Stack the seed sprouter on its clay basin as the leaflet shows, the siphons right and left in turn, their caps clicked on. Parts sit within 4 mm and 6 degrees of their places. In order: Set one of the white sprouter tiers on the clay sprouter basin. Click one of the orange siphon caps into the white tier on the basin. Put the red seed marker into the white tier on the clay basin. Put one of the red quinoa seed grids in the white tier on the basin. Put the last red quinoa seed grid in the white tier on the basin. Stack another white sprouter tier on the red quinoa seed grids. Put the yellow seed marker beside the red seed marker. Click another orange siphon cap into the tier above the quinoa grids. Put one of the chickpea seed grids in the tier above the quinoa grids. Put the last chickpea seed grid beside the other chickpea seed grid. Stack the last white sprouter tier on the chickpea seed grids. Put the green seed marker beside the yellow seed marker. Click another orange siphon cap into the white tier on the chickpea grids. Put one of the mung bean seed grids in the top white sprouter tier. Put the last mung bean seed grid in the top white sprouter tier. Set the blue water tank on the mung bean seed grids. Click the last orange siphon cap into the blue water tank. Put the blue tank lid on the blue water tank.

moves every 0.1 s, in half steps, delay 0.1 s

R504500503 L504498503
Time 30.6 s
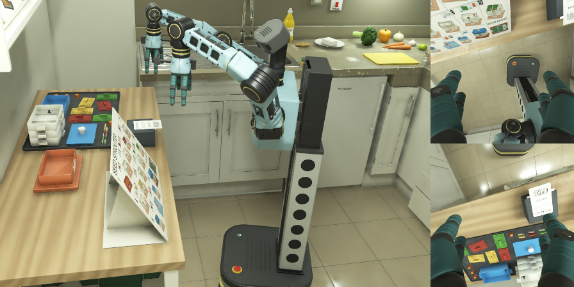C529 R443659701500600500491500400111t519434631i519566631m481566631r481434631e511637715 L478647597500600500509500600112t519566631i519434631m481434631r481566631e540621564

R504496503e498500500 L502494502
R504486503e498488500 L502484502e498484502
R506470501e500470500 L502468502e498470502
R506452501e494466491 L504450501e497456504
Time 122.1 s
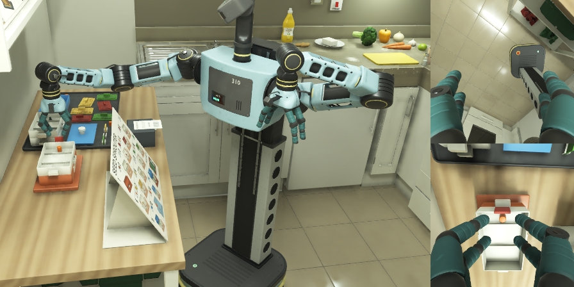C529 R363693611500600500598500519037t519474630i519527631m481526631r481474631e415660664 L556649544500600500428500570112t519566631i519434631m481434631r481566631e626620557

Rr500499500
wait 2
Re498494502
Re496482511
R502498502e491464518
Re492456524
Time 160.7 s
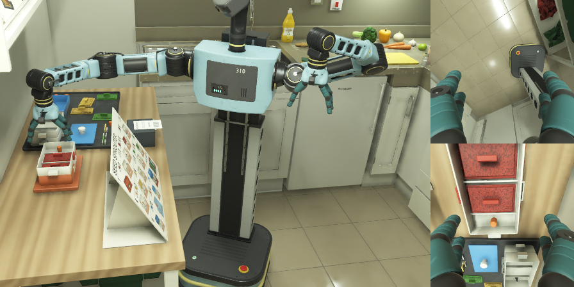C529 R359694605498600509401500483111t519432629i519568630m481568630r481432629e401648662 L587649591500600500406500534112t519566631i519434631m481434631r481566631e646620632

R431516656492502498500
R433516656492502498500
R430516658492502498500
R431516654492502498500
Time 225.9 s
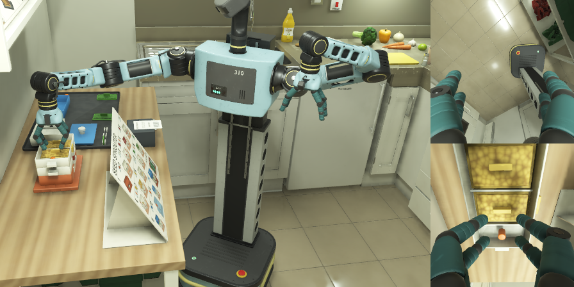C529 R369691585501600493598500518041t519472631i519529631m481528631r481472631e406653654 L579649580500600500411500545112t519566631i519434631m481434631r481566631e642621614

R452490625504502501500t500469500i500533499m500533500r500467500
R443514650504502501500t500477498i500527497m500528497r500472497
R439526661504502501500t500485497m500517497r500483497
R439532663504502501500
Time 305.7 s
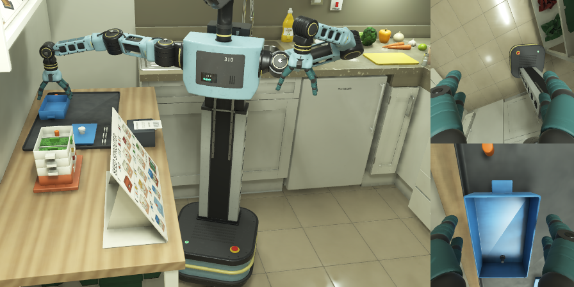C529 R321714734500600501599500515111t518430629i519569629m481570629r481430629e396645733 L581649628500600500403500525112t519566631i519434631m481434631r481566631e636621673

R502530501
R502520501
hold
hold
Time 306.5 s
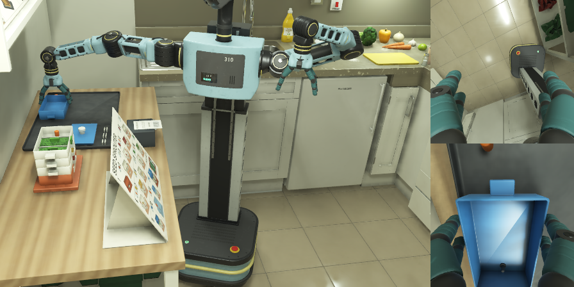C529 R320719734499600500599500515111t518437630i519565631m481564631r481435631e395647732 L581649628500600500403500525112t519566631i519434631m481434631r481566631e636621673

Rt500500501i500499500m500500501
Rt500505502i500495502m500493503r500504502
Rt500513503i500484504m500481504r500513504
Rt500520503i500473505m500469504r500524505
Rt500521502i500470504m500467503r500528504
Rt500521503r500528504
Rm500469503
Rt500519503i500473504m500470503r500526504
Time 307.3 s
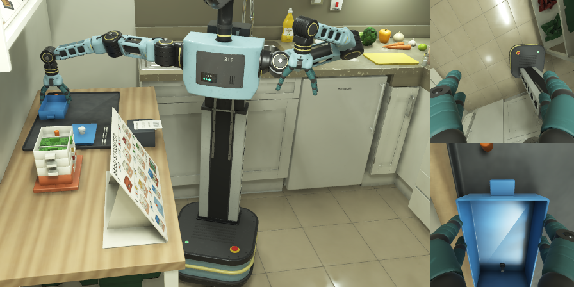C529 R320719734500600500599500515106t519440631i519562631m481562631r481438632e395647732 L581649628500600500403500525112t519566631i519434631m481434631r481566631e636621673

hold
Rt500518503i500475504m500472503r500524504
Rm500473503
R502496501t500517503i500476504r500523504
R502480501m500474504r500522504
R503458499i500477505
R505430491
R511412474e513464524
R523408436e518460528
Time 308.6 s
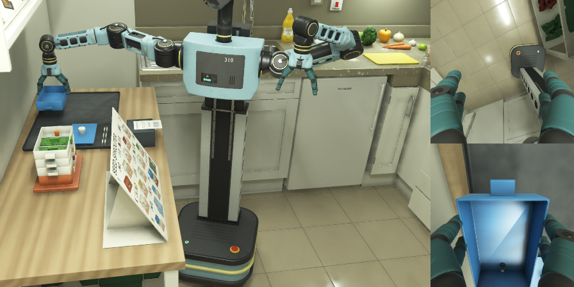C529 R324701721499600501599501515107t519440631i519563632m481562631r481438632e399639737 L581649628500600500403500525112t519566631i519434631m481434631r481566631e636621673

R559434332
R559436332e480490467
R559436332499498497500e472500454
R559438332e464510440
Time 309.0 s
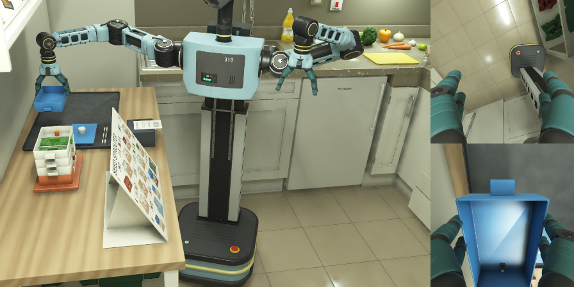C529 R333691696499600501599501515106t519440631i519562631m481561631r481438632e399635736 L581649628500600500403500525112t519566631i519434631m481434631r481566631e636621673

R559436332i500476504m500474503r500522504
R559438332498498499500
R559440332
R559448332
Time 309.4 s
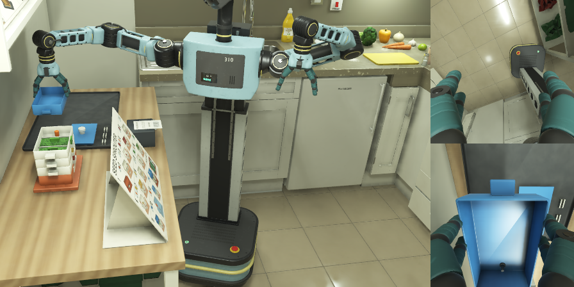C529 R341682670499600501599500516106t519440631i519563631m481562631r481438632e393637725 L581649628500600500403500525112t519566631i519434631m481434631r481566631e636621673

R559458330
R560472328498498499500t500517503i500477505m500475504r500521504
R561482326
R563486325r500520504e502530341
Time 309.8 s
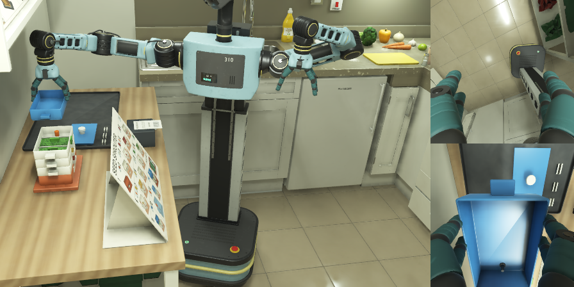C529 R350675644500600501599500517106t519440631i519563631m481562631r481438632e387642706 L581649627500600500403500525112t519566631i519434631m481434631r481566631e636621673

R563488325r500521504e518516339
R563488327497498501500i500475505m500473504
R560488335t500518503r500522504
R552488363
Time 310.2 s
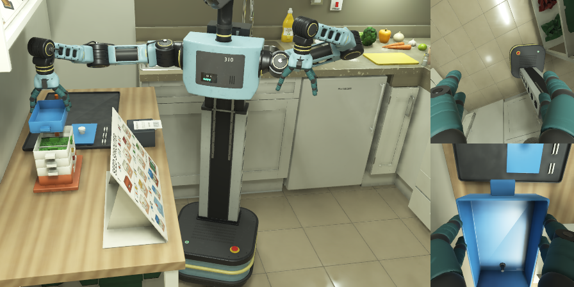C529 R359674616501600501599499517107t519440631i519563632m481562631r481438632e389645681 L581649627500600500403500525112t519566631i519434631m481434631r481566631e636621673

R539490397
R524492439
hold
hold
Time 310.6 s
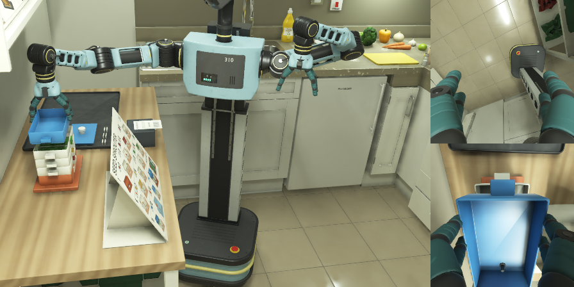C529 R366672598500600501598499518107t519440631i519563632m481562631r481438632e397642663 L581649627500600500403500525112t519566631i519434631m481434631r481566631e636621673

hold
hold
hold
hold
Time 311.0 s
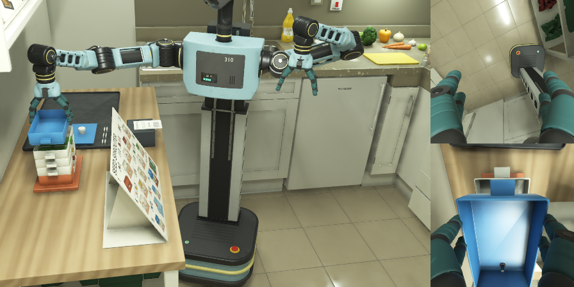C529 R366672596500600500598500518107t519440631i519563632m481562631r481438632e397642662 L581649627500600500403500525112t519566631i519434631m481434631r481566631e636621673

hold
R501498504
hold
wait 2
R498504516500498500500
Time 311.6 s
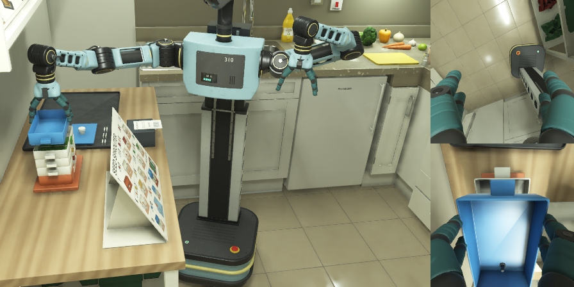C529 R366672596500600500598500518107t519440631i519563632m481562631r481438632e397642662 L581649627500600500403500525112t519566631i519434631m481434631r481566631e636621673

R497512531
R495520538501496498500
R495526538
R499528527
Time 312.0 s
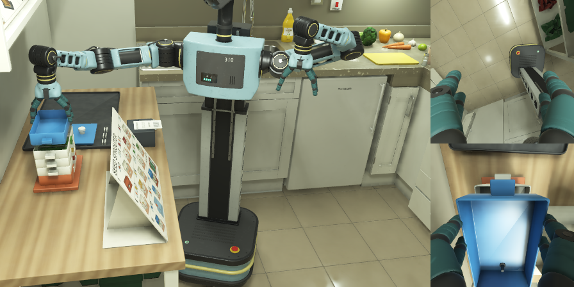C529 R365674600500600500598500519107t519440631i519563632m481562631r481438632e395644665 L581649627500600500403500525112t519566631i519434631m481434631r481566631e636621673

R500528517
hold
hold
R501502503
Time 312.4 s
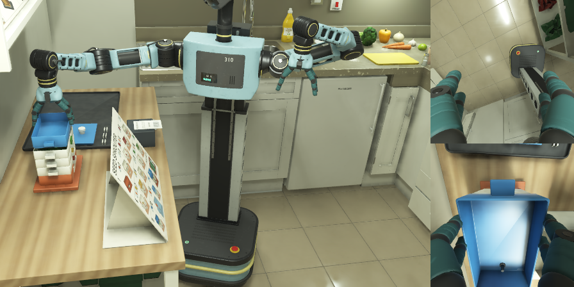C529 R365679602500600501598500520107t519440631i519563632m481562631r481438632e393646670 L581649627500600500403500525112t519566631i519434631m481434631r481566631e636621673

hold
hold
R501502503
R503506503
R503508503
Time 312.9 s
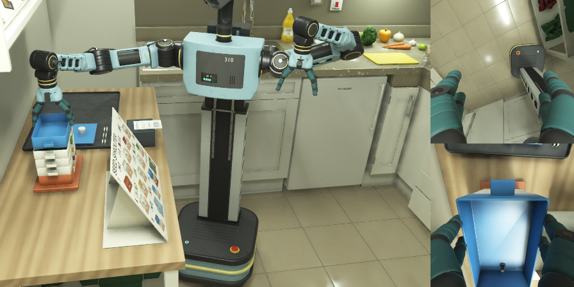C529 R365679602500600501598499520107t519440631i519563632m481562631r481438632e393647670 L581649627500600500403500525112t519566631i519434631m481434631r481566631e636621673

R503508503
R501502503
hold
hold
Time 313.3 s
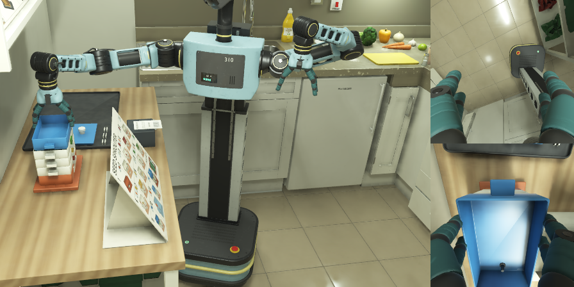C529 R365681603500600501598500520107t519440631i519563632m481562631r481438632e393647670 L581649627500600500403500525112t519566631i519434631m481434631r481566631e636621673

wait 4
R502500501
R503500499
Rt499519503i501475504m501472504r501521504
R503500499
hold
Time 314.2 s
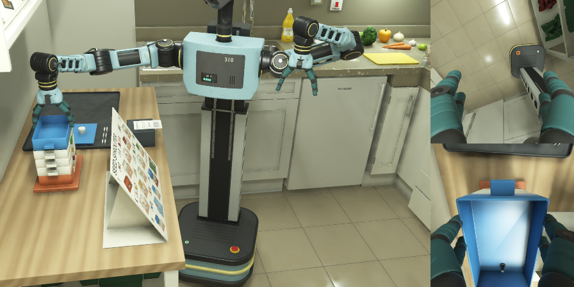C529 R365681602500600501598499520106t518440631i519563632m481562631r481438632e393647670 L581649627500600500403500525112t519566631i519434631m481434631r481566631e636621673

R502500501
hold
hold
Rt500518503i501476504m501473504r501520504
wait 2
R502498505500502500500
R502498507
R501498509
R502498507t500513503i501483504m501480504r501515504
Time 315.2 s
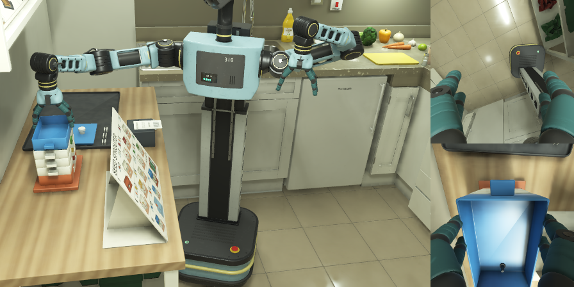C529 R365681602501600500598499519106t518440631i519563631m481562631r481438632e393647670 L581649627500600500403500525112t519566631i519434631m481434631r481566631e636621673

Rt500504501i500494502m500493502r500505501
Rt500499500i500501500m500501500r500499500
Rt500497500i500503500m500503500r500497500
Rt500496500i500505499m500505500r500496499
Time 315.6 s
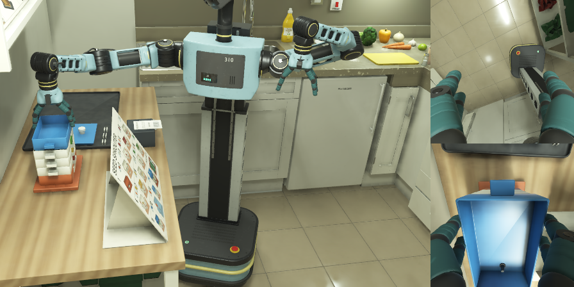C529 R365681603501600501598499519111t518438630i519565631m481564630r481436631e393647671 L581649627500600500403500525112t519566631i519434631m481434631r481566631e636621673

Rt500492498i500508496m500507498r500492496
Ri500505497m500505498r500494497
Rt500497499i500501499m500502499r500498499
hold
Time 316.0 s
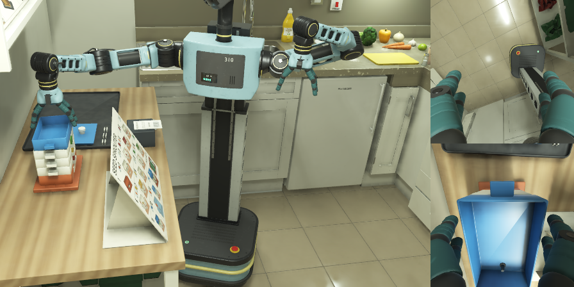C529 R365681603501600501598499519111t518430629i519570629m481570629r481430629e393647671 L581649627500600500403500525112t519566631i519434631m481434631r481566631e636621673

hold
R499500502i500498501m500498501r500502501
R499502502499502502500t500505502i500493503m500492503r500507503
Rt500510502i500490502m500490502r500510502
Rt500502501i500497501m500497501r500503501
Rt500507503i500489504m500489503r500511503
Rt500511504i500483505m500482505r500517505
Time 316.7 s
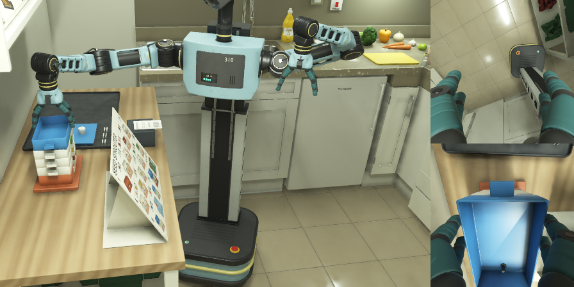C529 R365681603500600500598500518111t518436630i519564631m481564631r481436631e393648671 L581649627500600500403500525112t519566631i519434631m481434631r481566631e636621673

Rr500518504
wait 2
R497498501
hold
R497498501
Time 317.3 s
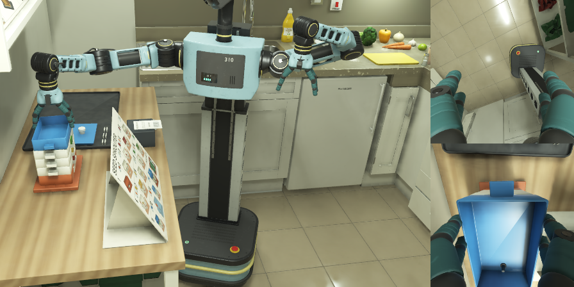C529 R365681603500600500598500518108t518437632i519562632m481562632r481438632e393648671 L581649627500600500403500525112t519566631i519434631m481434631r481566631e636621673

hold
R502500501498500506500
R504502501497502508500
R506502502497502508500
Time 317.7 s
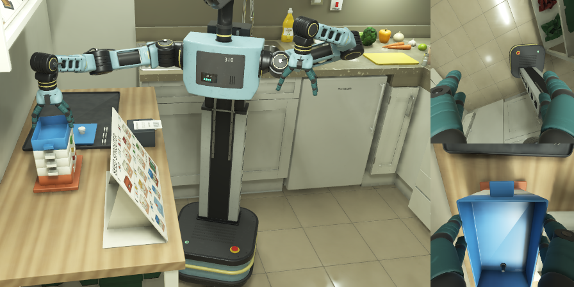C529 R365681603499600500598500518108t518437632i519562632m481562632r481438632e393648671 L581649627500600500403500525112t519566631i519434631m481434631r481566631e636621673

hold
R503498503499500502500
R501498503
hold
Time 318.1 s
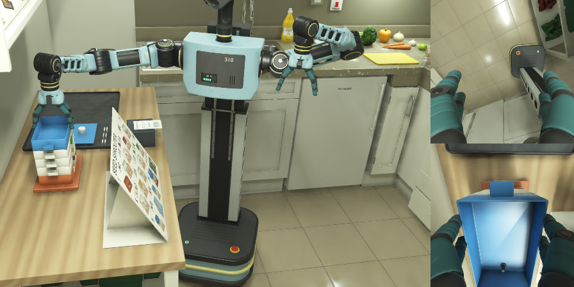C529 R365682603496600499598504518108t518437632i519562632m481562632r481438632e392648672 L581649627500600500403500525112t519566631i519434631m481434631r481566631e636621673

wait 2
R503500503
R503502503
hold
R501502503
hold
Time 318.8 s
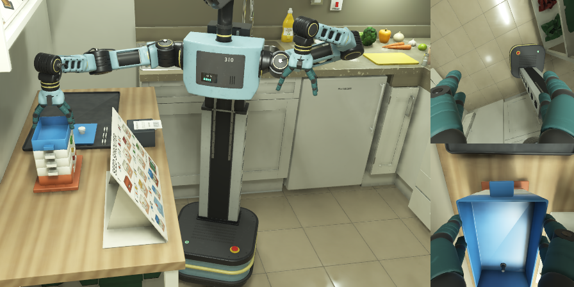C529 R365682603496600499598504518108t518437632i519562632m481562632r481438631e392648673 L581649627500600500403500525112t519566631i519434631m481434631r481566631e636621673

hold
hold
Rt500505501i500493502m500492502r500509502
Rt500499500i500499500m500499500r500499500
Rt500498500i500502500m500502500r500498500
Rt500496499i500504499m500504499r500496499
Rt500497499i500504499m500504499r500497499
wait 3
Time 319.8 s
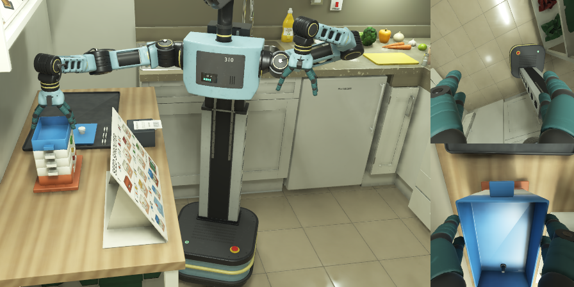C529 R365682603496600499598504518111t518432630i519567631m481567630r481433630e392648673 L581649627500600500403500525112t519566631i519434631m481434631r481566631e636621673

Rm500501499r500498499
Rt500499499i500502499m500502499
hold
Rt500499499i500502499
hold
Rt500499500
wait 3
R501482503
R501462503
R498438510500498500500
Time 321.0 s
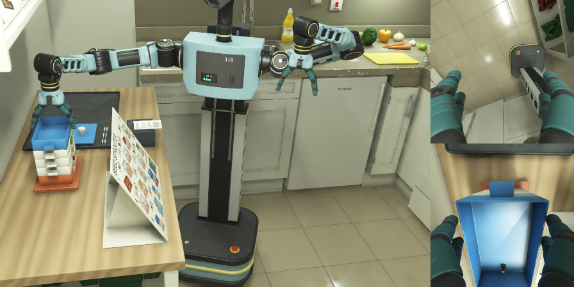C529 R365682603496600499598504518111t518430629i519569630m481569630r481431629e392648672 L581649627500600500403500525112t519566631i519434631m481434631r481566631e636621673

R494424523500492500500t500507502i500493502m500494502r500505502
R479436558500474500500t500513502i500487502m500488502r500511502
R463460597500454500500i500489501m500489501
R449490628501438498500t500512500i500488500m500488500r500513500
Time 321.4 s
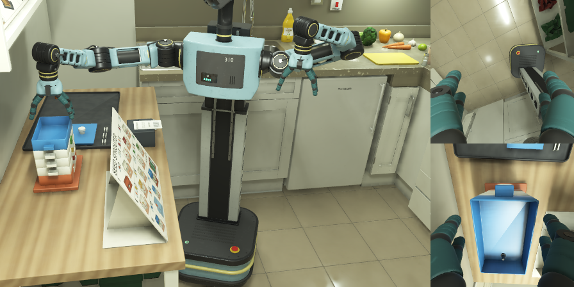C529 R364672605496600499598504522110t518437631i519564631m481564631r481435631e392645673 L581649627500600500403500525112t519566631i519434631m481434631r481566631e636621673

R442516643503432499500t500511500i500489500m500489500r500512500
R444552637503436497500t500511500i500489500m500489500r500512500
R452584621503444497500t500512500i500489500m500488500r500512500
R461612603503452499500t500511500i500489500m500489500r500512500
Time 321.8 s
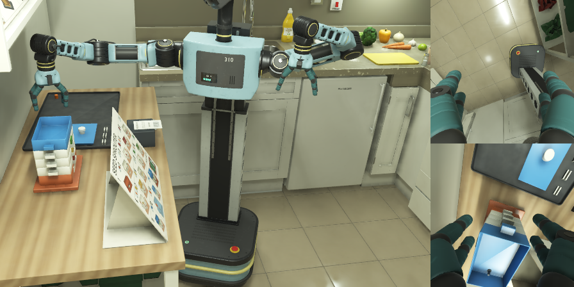C529 R355673625497600498585504553082t518452631i519550631m481550631r481450631e387644691 L581649628500600500403500525112t519566631i519434631m481434631r481566631e636621673

R465628590503458499500t500511500i500489500m500489500r500512500
R468634582501462498500t500512500i500489500m500489500r500512500
R473630575501466498500t500512500i500488500m500488500r500512500
R477608562500474500500t500512500i500488500m500488500r500512500
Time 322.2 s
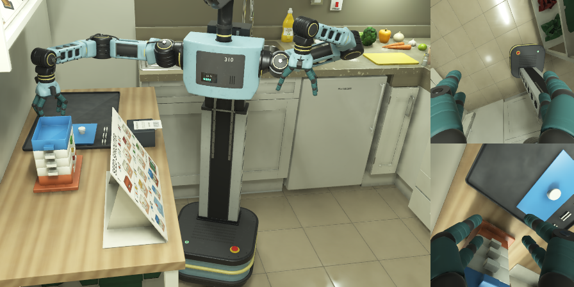C529 R349692640498600499569502572055t518466631i519537631m481537631r481464631e387642707 L581649627500600500403500525112t519566631i519434631m481434631r481566631e636621673

R485578548500480500500t500506500i500488500m500488500r500511500
R492546529t500505500i500494500m500494500r500505500
R496522516t500501500
Rt500505498i500494498m500494498r500506498
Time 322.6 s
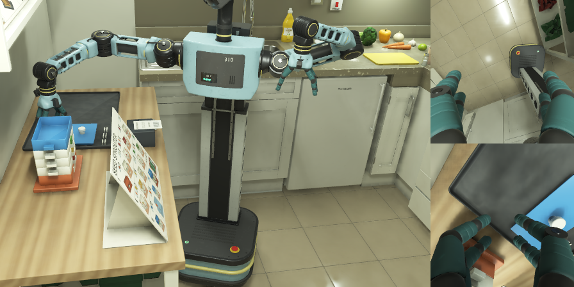C529 R346707648499600499560501580031t518477631i519524631m481524631r481476631e388641711 L581649628500600500403500525112t519566631i519434631m481434631r481566631e636621673

Rt500501500i500497500m500497500r500503500
hold
hold
B499500499
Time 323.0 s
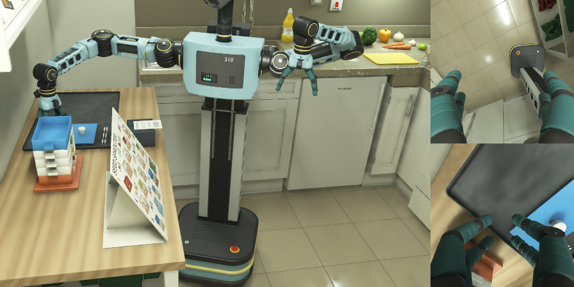C529 R346708648499600499559501581026t518479631i519521631m481521631r481479631e388641712 L581649627500600500403500525112t519566631i519434631m481434631r481566631e636621673

B490500490
B475501474
B462503460
B456503454
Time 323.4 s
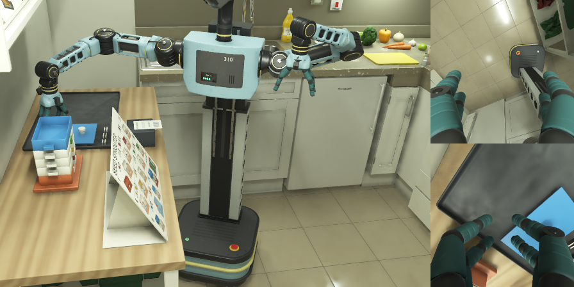C529 R344708662499600500563501578026t518478631i519521631m481521631r481479631e389640721 L578649629500600501405500530112t519566631i519434631m481434631r481566631e636621674

B459502458
B471501470
B486500485
B490492484
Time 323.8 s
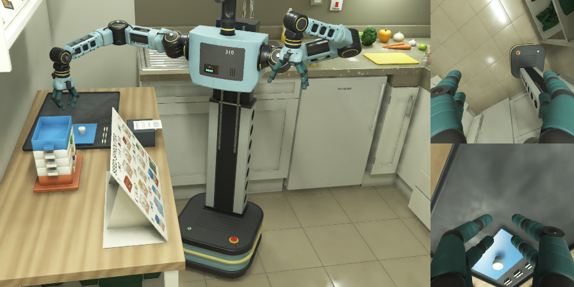C529 R345707698499600498571502570026t518478631i519521631m481521631r481479631e396640751 L575648642500600499408500540112t519566631i519434631m481434631r481566631e636621676

B483481470
B473472456
B470470453
B474475461
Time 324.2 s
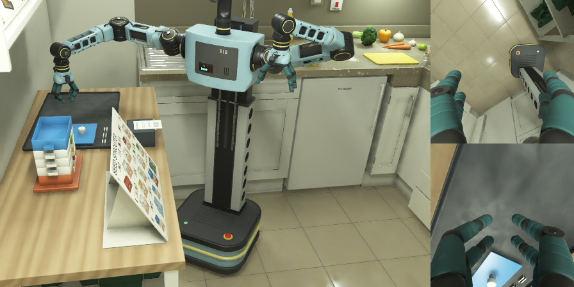C529 R338708722499600500577501564026t518478631i519521631m481521631r481479631e395640770 L561649643500600501412500548112t519566631i519434631m481434631r481566631e627621676

B485485478
hold
hold
hold
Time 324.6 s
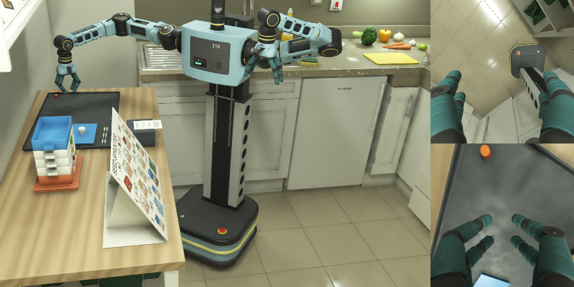C529 R335708741499600499581502559026t518478631i519521631m481521631r481479631e394640789 L553648651500600500415500553112t519566631i519434631m481434631r481566631e619622677

hold
hold
hold
hold
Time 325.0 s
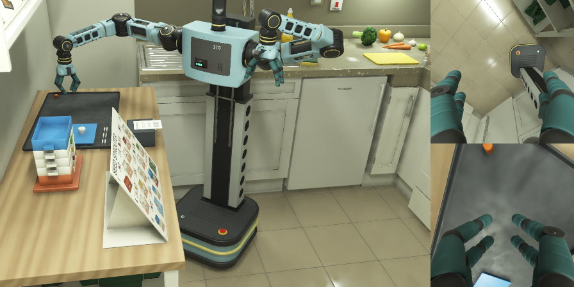C529 R334708740499600499581501559026t518478631i519521631m481521631r481479631e394640788 L553648650500600500415500553112t519566631i519434631m481434631r481566631e619621677

hold
hold
hold
hold
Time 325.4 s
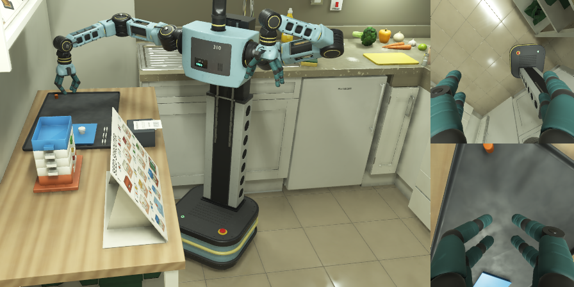C529 R335708740499600500581501559026t518478631i519521631m481521631r481479631e394641788 L553649649500600500415500553112t519566631i519434631m481434631r481566631e619621677

R491502512500496500500
R479508523500490500500
R456516544500478500500
R435524567500468500500
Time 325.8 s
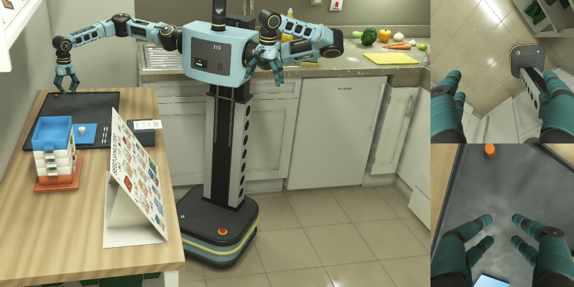C529 R333708742499600499579501562026t518478631i519521631m481521631r481479631e394641787 L553649650500600500415500553112t519566631i519434631m481434631r481566631e619621677

R420530583500460500500
R416532586502458500500
R431528575502464500500
R449520556502472502500
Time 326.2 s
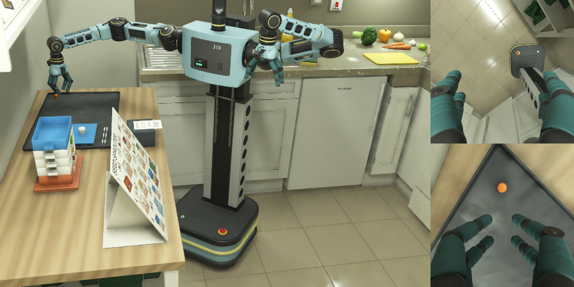C529 R321713753501600499565500576026t518478631i519521631m481521631r481479631e391645782 L553649650500600500415500553112t519566631i519434631m481434631r481566631e619621677

R470510535
hold
hold
hold
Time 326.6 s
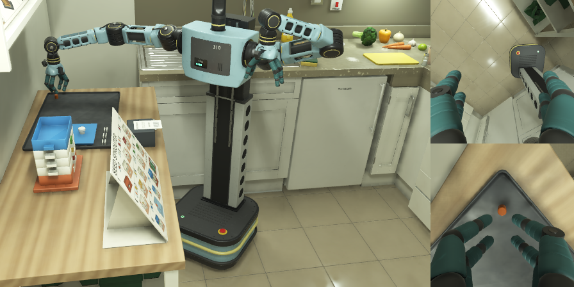C529 R315715759500600499558500582026t518478631i519521631m481521631r481479631e389648776 L553649650500600500415500553112t519566631i519434631m481434631r481566631e619621677

hold
hold
R502512500
R502524500
R502534500
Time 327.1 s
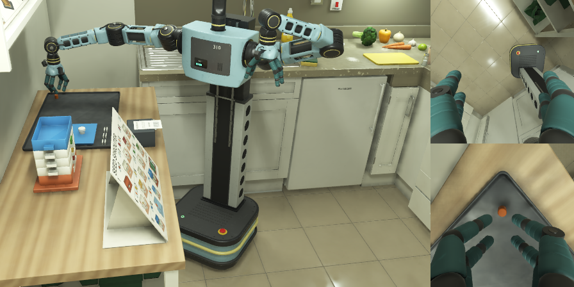C529 R315716759500600500557500582026t518478631i519521631m481521631r481479631e389649776 L553649650500600500415500553112t519566631i519434631m481434631r481566631e619621677

R502536502
R502536502
R502532502
hold
